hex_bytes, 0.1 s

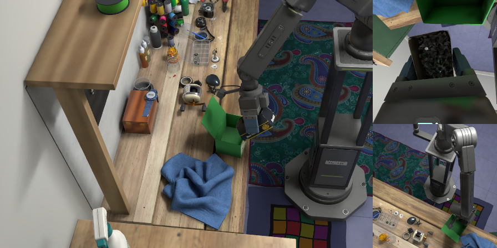R 112 1113 855, 12 90 -42, 31 37 88, 71. Camera 1254, -7 79 61, 100 9 0

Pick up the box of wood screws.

8197EF80D8417BD8634B4
